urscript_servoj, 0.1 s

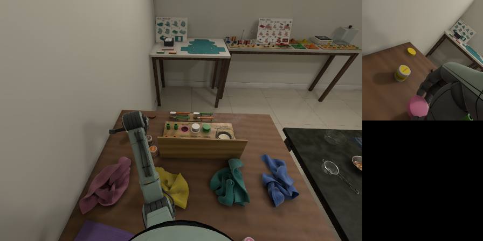R joints -21 26 105 -8 -95 10, 660 215 90, 0 0 -100, 99 14 0, 39, tips 19 26 149, 31 86 150, 8 83 149, -13 51 67. Torso joints 555. Base. Head 0 44. Camera 112 0 739, 72 0 -70, 0 -100 0
servoj([-0.3708, 0.4589, 1.8377, -0.1411, -1.6639, 0.1721])
rq_move(168)
set_thumb([0.019, 0.026, 0.149])
set_index([0.031, 0.086, 0.150])
set_middle([0.008, 0.083, 0.149])
set_ring([-0.013, 0.051, 0.067])
set_torso([0.555])
set_base([0.000, 0.000, 0.0000])
set_head([0.0008, 0.7695])

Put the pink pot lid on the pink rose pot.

servoj([-0.3701, 0.4628, 1.8353, -0.1410, -1.6659, 0.1714])
rq_move(201)
set_thumb([0.022, 0.053, 0.141])
set_index([0.029, 0.071, 0.146])
set_middle([0.007, 0.071, 0.145])
